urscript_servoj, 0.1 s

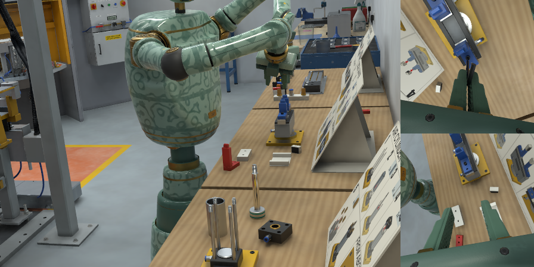R joints 91 44 -73 78 -97 117 85, 493 -193 258, -26 56 -79, 97 15 -21, 42. L joints 135 19 -129 110 141 -69 151, 411 88 207, 1 -1 -100, -89 46 -1, 4. Torso joints 385. Base. Camera 1147 -1761 610, -49 82 -28, 87 49 -9
servoj([1.5955, 0.7658, -1.2808, 1.3626, -1.7003, 2.0500, 1.4887]) # right
rq_move(158) # right
servoj([2.3610, 0.3230, -2.2487, 1.9215, 2.4670, -1.2069, 2.6328]) # left
rq_move(245) # left
set_torso([0.385])
set_base([0.000, 0.000, 0.0000])

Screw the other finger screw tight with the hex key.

servoj([2.3481, 0.3239, -2.2494, 1.9262, 2.4479, -1.1985, 2.6232]) # left
rq_move(255) # left
set_base([0.000, 0.000, 0.0003])
